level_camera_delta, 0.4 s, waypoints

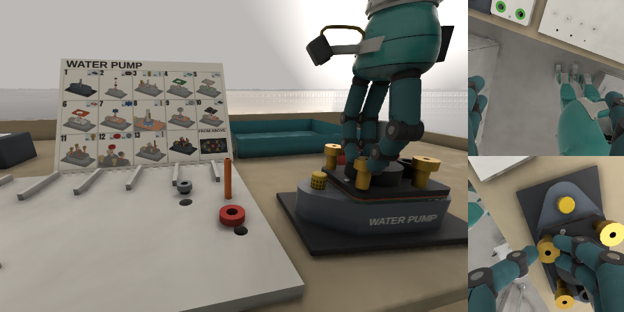R 162 75 226, 0 100 0, 14 0 99, 15, tips 0 -16 145, 12 15 146, -12 16 146. L -355 -210 -18, 0 100 0, 88 0 48, 126, tips 0 75 145, 12 -74 147, -12 -74 147. Base. Head -29 18. Camera 188, 0 31 95, 100 0 0

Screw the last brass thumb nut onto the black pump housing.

R501500500500466500506t500497500i500502500m500504500 L500500500 B500500500 E501499
